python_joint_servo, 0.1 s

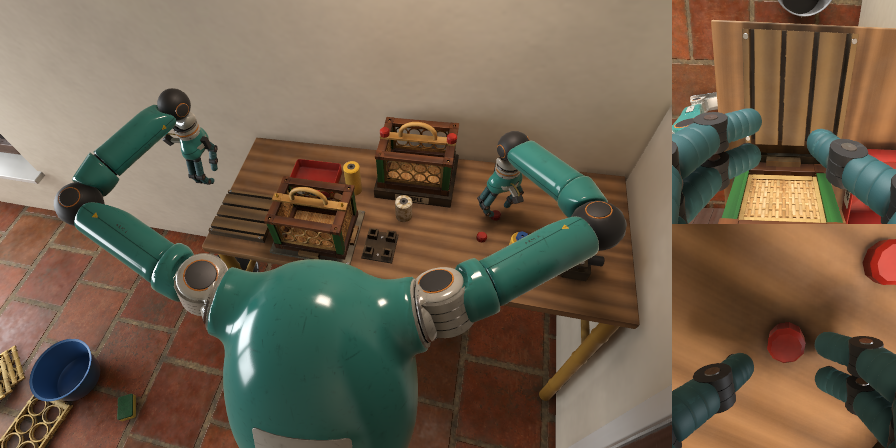R joints 89 88 -75 96 96 -77 -85, 501 -405 49, 0 -1 -100, -40 92 -1, 36, tips 0 -27 146, 12 26 147, -12 26 147. L joints 115 96 -77 104 -71 97 27, 457 371 228, 0 0 -100, 99 -15 0, 27, tips 0 23 145, 12 -21 147, -12 -21 146. Torso joints 415. Base. Camera -303 -187 1106, 56 18 -81, 13 -98 -13
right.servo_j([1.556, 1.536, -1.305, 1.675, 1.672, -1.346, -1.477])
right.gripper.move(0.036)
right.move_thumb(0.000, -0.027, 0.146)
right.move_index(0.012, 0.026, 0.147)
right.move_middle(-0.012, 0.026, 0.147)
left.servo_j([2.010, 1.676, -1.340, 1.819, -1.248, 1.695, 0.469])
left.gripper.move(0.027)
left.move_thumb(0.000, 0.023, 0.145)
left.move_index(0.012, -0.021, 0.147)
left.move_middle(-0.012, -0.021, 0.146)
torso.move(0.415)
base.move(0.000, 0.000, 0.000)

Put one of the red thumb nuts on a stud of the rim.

right.servo_j([1.519, 1.519, -1.314, 1.669, 1.650, -1.305, -1.474])
right.gripper.move(0.025)
right.move_thumb(0.000, -0.021, 0.146)
right.move_index(0.012, 0.021, 0.147)
right.move_middle(-0.012, 0.020, 0.147)
left.move_index(0.012, -0.022, 0.146)
